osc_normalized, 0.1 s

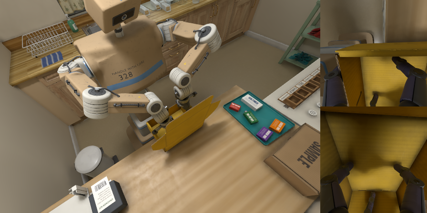R 389 10 868, -1 23 -97, -100 -1 0, 92, tips 0 -54 146, 0 54 146. L 334 140 881, -10 12 -99, 100 0 -10, 84, tips 0 50 146, 0 -51 147. Base. Camera 717 -182 1609, -55 25 -80, 54 83 -12

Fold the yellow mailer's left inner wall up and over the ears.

[0.001, -0.002, 0.000, 0.000, 0.000, 0.000, -0.42, 0.000, 0.000, 0.000, 0.000, 0.000, 0.000, 0.000, 0.025, 0.003, 0.021, -0.002, -0.003, -0.36, 0.000, 0.000, 0.000, 0.000, 0.000, 0.000, 0.000, 0.000, 0.000]
